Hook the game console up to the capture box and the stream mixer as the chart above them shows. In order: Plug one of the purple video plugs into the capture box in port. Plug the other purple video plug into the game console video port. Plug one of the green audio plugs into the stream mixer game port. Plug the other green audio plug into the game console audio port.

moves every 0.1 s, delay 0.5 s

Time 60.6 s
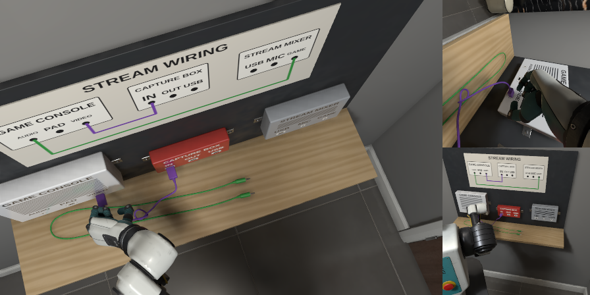C573 R437759292489566574403510476015t517526607i518568608m506544574r490540566l479539560e513740204

R547506497496529495500t500504499i500496498m500500499l500500499
R547507497498530496500t500500501i499502501m500500501r500500501l500500501
R547507499501530497500
R546508501503530497500
R546508503505530497500
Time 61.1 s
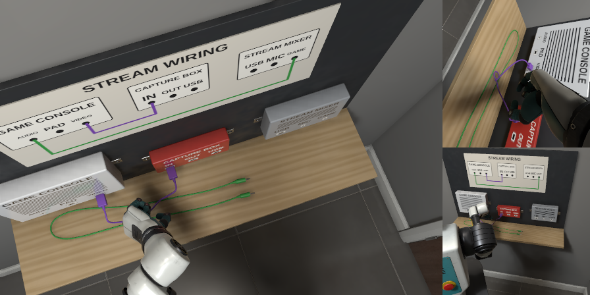C573 R461763292527577558404519519010t517528605i518563607m506544573r490540566l479539559e517743203

R545508505507529498500
R545507508510528499500l500500499
R543508510512527499500
R542508514514526499500
R535512516514522500500
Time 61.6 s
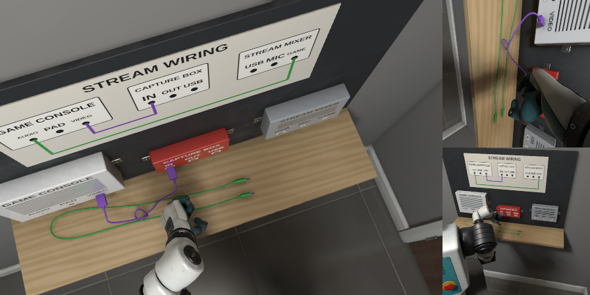C573 R486768291555576536426524563010t517529606i518565608m506544574r490540567l478539560e524747201

R525517519512516500500
R512522521508510500500
R500522525504505500500
R495516520
R496507511
